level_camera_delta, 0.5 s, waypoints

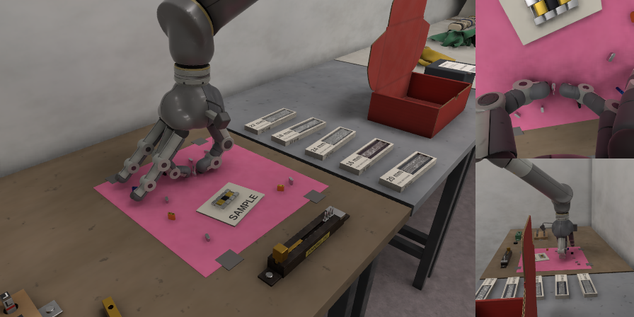R -84 371 601, -5 100 -3, -83 -5 -55, 13, tips 0 -19 158, 30 119 162, 0 17 160, -30 124 158. Base. Camera 379, 0 49 87, 100 0 0

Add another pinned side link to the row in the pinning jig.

R500500501500500500489t500505500i500506494m500495500r500501500 B500500500
